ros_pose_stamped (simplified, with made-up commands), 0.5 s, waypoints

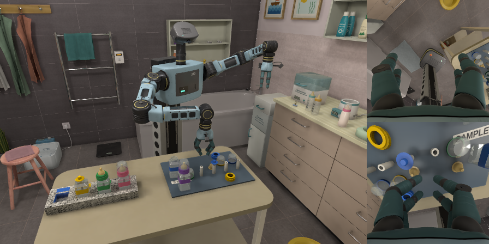R 454 -191 116, -1 -1 -100, -63 -78 1, 20, tips 19 -18 131, 19 18 131, -19 18 131, -19 -18 131. L 428 365 369, 0 0 -100, 52 -86 0, 112, tips 19 66 131, 19 -66 131, -19 -66 131, -19 66 131. Base. Camera 1149 -941 757, -68 60 -42, 66 75 0
right_pose: {position: {x: 0.4538, y: -0.1912, z: 0.1160}, orientation: {x: 0.943, y: -0.334, z: -0.002, w: 0.006}}
right_gripper: {position: 0.0197}
right_thumb: {thumb_x: 0.0187, thumb_y: -0.0180, thumb_z: 0.1310}
right_index: {index_x: 0.0186, index_y: 0.0179, index_z: 0.1309}
right_middle: {middle_x: -0.0186, middle_y: 0.0182, middle_z: 0.1312}
right_ring: {ring_x: -0.0186, ring_y: -0.0180, ring_z: 0.1312}
left_pose: {position: {x: 0.4283, y: 0.3650, z: 0.3686}, orientation: {x: -0.964, y: -0.268, z: 0.000, w: 0.001}}
left_gripper: {position: 0.1117}
left_thumb: {thumb_x: 0.0186, thumb_y: 0.0661, thumb_z: 0.1310}
left_index: {index_x: 0.0186, index_y: -0.0661, index_z: 0.1310}
left_middle: {middle_x: -0.0186, middle_y: -0.0661, middle_z: 0.1310}
left_ring: {ring_x: -0.0186, ring_y: 0.0661, ring_z: 0.1310}
base: {forward: 0.0000, left: 0.0000, turn_left: 0.000}

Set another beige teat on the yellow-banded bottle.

right_pose: {position: {x: 0.4651, y: -0.1477, z: 0.0667}, orientation: {x: 0.984, y: -0.179, z: -0.002, w: 0.001}}
right_gripper: {position: 0.0196}
right_thumb: {thumb_x: 0.0187, thumb_y: -0.0178, thumb_z: 0.1313}
right_index: {index_x: 0.0186, index_y: 0.0178, index_z: 0.1310}
right_middle: {middle_x: -0.0186, middle_y: 0.0186, middle_z: 0.1313}
right_ring: {ring_x: -0.0186, ring_y: -0.0187, ring_z: 0.1313}
left_pose: {position: {x: 0.4280, y: 0.3653, z: 0.3685}, orientation: {x: -0.964, y: -0.268, z: 0.000, w: 0.000}}
base: {forward: 0.0000, left: 0.0001, turn_left: 0.000}
